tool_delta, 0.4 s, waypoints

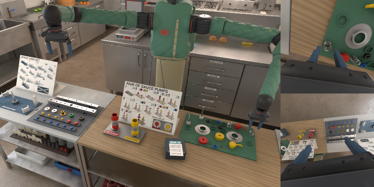R -435 458 1093, 0 100 0, -97 0 24, 110. L 765 966 1065, 0 100 0, -97 0 24, 44. Base. Camera 1044, 0 55 84, 100 0 0

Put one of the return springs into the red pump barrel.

R500500500 L500502526 B500500500
